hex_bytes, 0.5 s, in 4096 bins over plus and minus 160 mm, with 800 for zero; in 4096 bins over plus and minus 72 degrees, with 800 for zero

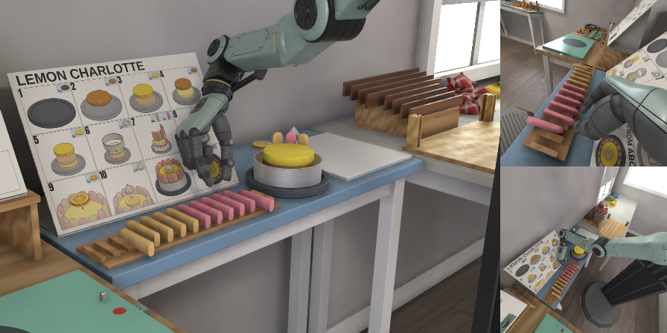R -56 428 1215, 28 93 -26, -73 3 -68, 10, tips 20 36 149, 20 78 150, 8 52 89, -14 48 79. Base. Camera 486, 1 32 95, 100 -2 0

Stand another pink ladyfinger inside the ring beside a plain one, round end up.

7A28048A281A7F67DAE407FD7DD80680380F801800800800800800800800800800
